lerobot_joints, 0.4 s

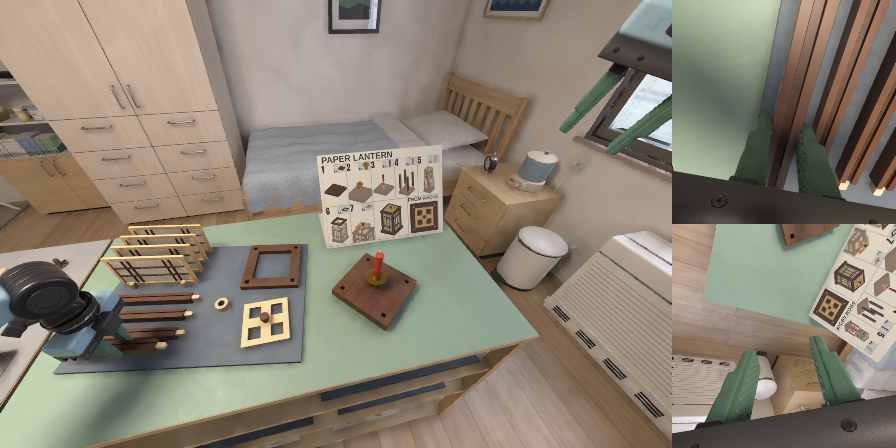R joints 124 56 -62 105 -84 116 -86, 440 -326 494, 34 -1 -94, 66 71 23, 44. L joints 91 80 -97 110 79 -69 -57, 378 447 74, 1 -1 -100, 100 2 1, 21. Torso joints 478. Base. Camera 147 -2 607, 75 -2 -66, -2 -100 0
{"right_j1.pos": 124.2, "right_j2.pos": 56.5, "right_j3.pos": -61.9, "right_j4.pos": 105.0, "right_j5.pos": -84.2, "right_j6.pos": 116.1, "right_j7.pos": -85.8, "right_grip.pos": 40, "left_j1.pos": 90.9, "left_j2.pos": 80.2, "left_j3.pos": -96.8, "left_j4.pos": 110.1, "left_j5.pos": 79.5, "left_j6.pos": -69.4, "left_j7.pos": -57.2, "left_grip.pos": 19, "t1.pos": 478.1, "forward.pos": 0.0, "left.pos": 0.0, "turn_left.pos": 0.0}

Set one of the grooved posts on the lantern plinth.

{"right_j1.pos": 125.0, "right_j2.pos": 55.9, "right_j3.pos": -64.7, "right_j4.pos": 104.2, "right_j5.pos": -82.9, "right_j6.pos": 114.3, "right_j7.pos": -84.5, "right_grip.pos": 44, "left_j1.pos": 91.6, "left_j2.pos": 80.2, "left_j3.pos": -96.4, "left_j4.pos": 111.5, "left_j5.pos": 79.8, "left_j6.pos": -70.4, "left_j7.pos": -58.0, "left_grip.pos": 1, "t1.pos": 478.1, "forward.pos": 0.0, "left.pos": 0.1, "turn_left.pos": 0.0}
